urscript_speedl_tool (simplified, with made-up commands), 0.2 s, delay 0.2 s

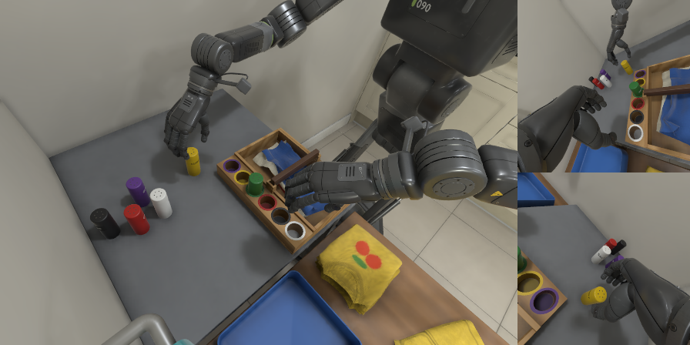R -122 497 470, 0 100 1, -56 1 -83, 55, tips 15 12 124, 21 82 125, 4 82 125, -13 82 121, -27 84 110. L 136 416 269, -17 98 4, 95 17 -25, 55, tips 15 -12 124, 21 -82 125, 4 -82 125, -13 -83 122, -27 -85 109. Base. Camera 608, 6 78 62, 100 -8 0

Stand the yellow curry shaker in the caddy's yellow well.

right: speedl(in_tool([-0.003, 0.000, 0.001, 0.00, 0.00, 0.00]), a=5)
right: rq_move(110)
right: set_thumb([0.000, 0.000, 0.000])
right: set_index([0.000, 0.000, 0.000])
right: set_middle([0.000, 0.000, 0.000])
right: set_ring([0.000, 0.000, 0.000])
right: set_little([0.000, 0.000, 0.000])
left: speedl(in_tool([0.000, 0.000, 0.000, 0.00, 0.00, 0.00]), a=5)
left: rq_move(108)
left: set_thumb([0.000, 0.000, 0.000])
left: set_index([0.000, 0.000, 0.000])
left: set_middle([0.000, 0.000, 0.000])
left: set_ring([0.000, 0.000, 0.000])
left: set_little([0.000, 0.000, 0.000])
set_base([0.000, 0.000, 0.00])
